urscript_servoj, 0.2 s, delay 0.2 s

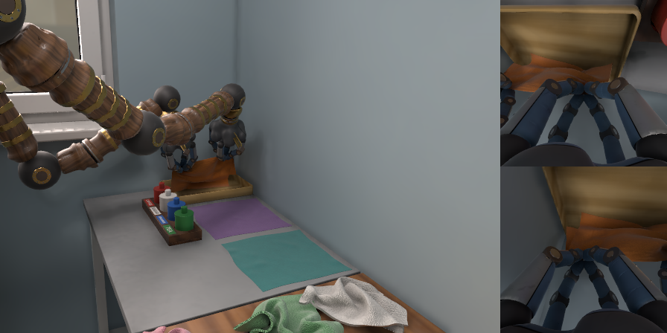R joints -25 48 6 54 18 -76 -102, 878 187 913, 27 48 -83, -57 78 27, 6, tips 0 -13 179, 11 -2 178, -1 13 178, -12 2 178. L joints -7 18 -4 105 -19 -104 35, 718 225 887, 34 28 -90, -77 -46 -44, 8, tips 0 15 177, 13 1 177, -1 -13 177, -13 0 177. Torso joints 394. Base. Camera -47 -1023 1341, 63 72 -30, 76 -65 3
servoj([-0.4296, 0.8459, 0.0965, 0.9387, 0.3056, -1.3307, -1.7823]) # right
rq_move(247) # right
set_thumb([0.000, -0.013, 0.179]) # right
set_index([0.011, -0.002, 0.178]) # right
set_middle([-0.001, 0.013, 0.178]) # right
set_ring([-0.012, 0.002, 0.178]) # right
servoj([-0.1156, 0.3058, -0.0727, 1.8301, -0.3339, -1.8124, 0.6116]) # left
rq_move(244) # left
set_thumb([0.000, 0.015, 0.177]) # left
set_index([0.013, 0.001, 0.177]) # left
set_middle([-0.001, -0.013, 0.177]) # left
set_ring([-0.013, 0.000, 0.177]) # left
set_torso([0.394])
set_base([0.000, 0.000, 0.0000])

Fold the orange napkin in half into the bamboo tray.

servoj([-0.4325, 0.8442, 0.1050, 0.9798, 0.3338, -1.3398, -1.7771]) # right
rq_move(255) # right
set_thumb([0.000, -0.009, 0.176]) # right
set_index([0.006, 0.000, 0.175]) # right
set_middle([0.000, 0.006, 0.175]) # right
set_ring([-0.006, 0.000, 0.175]) # right
servoj([-0.1144, 0.3123, -0.0872, 1.8484, -0.3874, -1.8167, 0.6010]) # left
rq_move(255) # left
set_index([0.010, 0.000, 0.175]) # left
set_middle([0.000, -0.010, 0.176]) # left
set_ring([-0.010, 0.000, 0.175]) # left
set_torso([0.393])
